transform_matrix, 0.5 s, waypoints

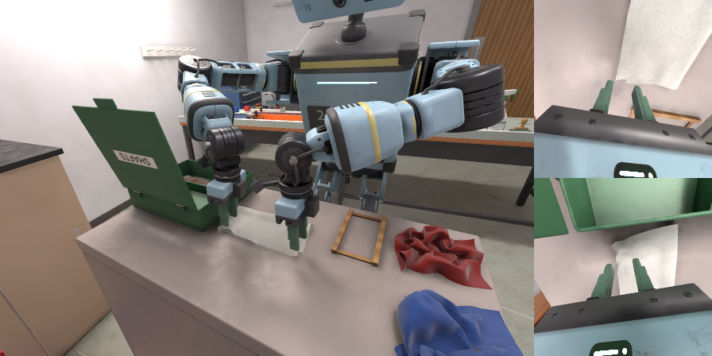R 528 -195 48, 1 -9 -100, -100 -10 0, 34. L 532 5 48, 0 5 -100, -100 1 1, 34. Base. Camera 943 169 420, -78 -45 -44, -48 88 -5
right matrix: 0.099 -0.995 0.005 0.528 -0.991 -0.099 -0.089 -0.195 0.089 0.004 -0.996 0.048; gripper: 0.034
left matrix: -0.013 -1.000 -0.005 0.532 -0.999 0.013 0.050 0.005 -0.050 0.006 -0.999 0.048; gripper: 0.034
base: 0.000 0.000 0.000

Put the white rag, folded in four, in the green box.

right matrix: 0.099 -0.995 0.007 0.519 -0.991 -0.099 -0.089 -0.175 0.089 0.002 -0.996 0.082; gripper: 0.038
left matrix: -0.013 -1.000 -0.006 0.524 -0.999 0.013 0.050 0.012 -0.050 0.006 -0.999 0.082; gripper: 0.038
